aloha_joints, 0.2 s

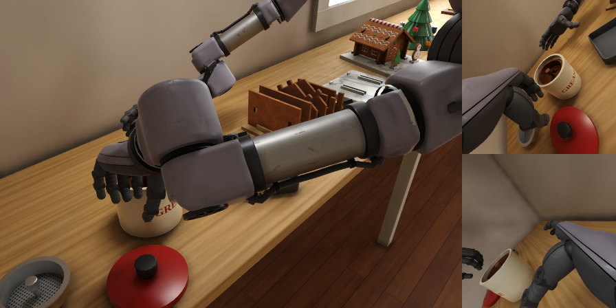R joints -18 8 76 118 -41 -45, 328 -107 917, 24 93 -28, 97 -25 0, 96, tips 15 -38 107, 29 132 105, 5 134 106, -19 133 102, -45 125 81. L joints -12 15 90 -124 57 94, 369 169 956, 19 -1 -98, -40 91 -8, 36, tips 15 -22 124, 23 -73 125, 5 -73 125, -13 -71 122, -34 -74 110. Torso joints 786. Base. Camera 316 600 1321, -16 -81 -56, -98 20 -1
[-0.211, 0.256, 1.564, -2.166, 1.000, 1.640, 0.37, 0.015, -0.022, 0.124, 0.023, -0.073, 0.125, 0.005, -0.073, 0.125, -0.013, -0.071, 0.122, -0.034, -0.074, 0.110, -0.315, 0.143, 1.326, 2.059, -0.715, -0.777, 1.00, 0.015, -0.038, 0.107, 0.029, 0.132, 0.105, 0.005, 0.134, 0.106, -0.019, 0.133, 0.102, -0.045, 0.125, 0.081, 0.786, 0.000, 0.000, 0.000]

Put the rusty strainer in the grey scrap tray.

[-0.229, 0.217, 1.611, -2.121, 1.059, 1.372, 0.33, 0.015, -0.027, 0.123, 0.023, -0.070, 0.125, 0.005, -0.072, 0.125, -0.013, -0.072, 0.122, -0.033, -0.072, 0.109, -0.315, 0.142, 1.327, 2.058, -0.714, -0.777, 1.00, 0.016, -0.038, 0.106, 0.029, 0.132, 0.105, 0.005, 0.134, 0.105, -0.019, 0.133, 0.101, -0.045, 0.125, 0.081, 0.786, 0.000, 0.000, 0.000]
